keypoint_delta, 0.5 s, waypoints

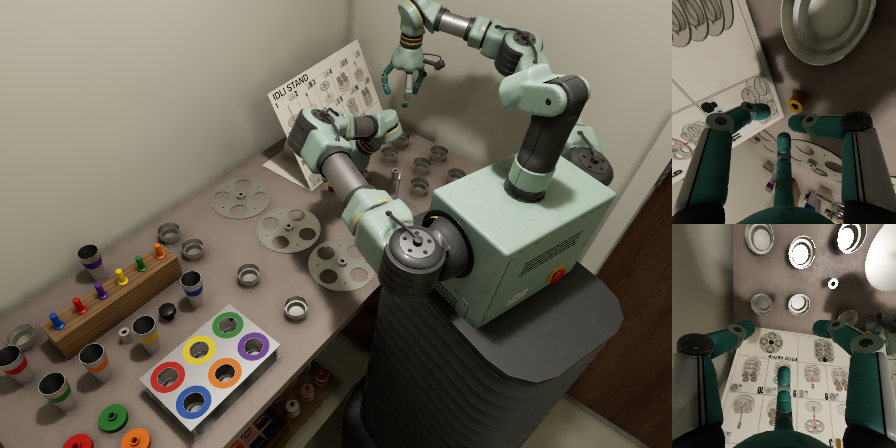R 225 754 1260, 0 100 0, -84 0 -54, 74, tips 0 -45 146, 39 23 147, -39 22 147. L 29 915 1076, -52 84 15, 80 54 -25, 28, tips 0 14 133, 23 -13 147, -23 -13 146. Base. Camera 969, 3 72 70, 100 -4 0

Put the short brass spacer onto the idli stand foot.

R500500500504500503496500498t500500500i500500500m500501500 L500540499501500500501500500t500501500i499501499m500500500 B500500500
